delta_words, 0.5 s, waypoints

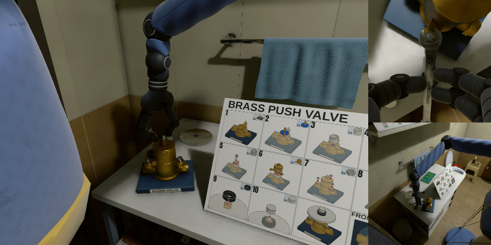R -109 391 728, -10 99 -3, -88 -10 -46, 6, tips 0 -15 159, 15 13 161, -15 13 161. Camera 1276, -2 42 91, 100 4 0

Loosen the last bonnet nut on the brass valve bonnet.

R left 14 near 12 ccw 18 close 6t500510494i500492496m500491495
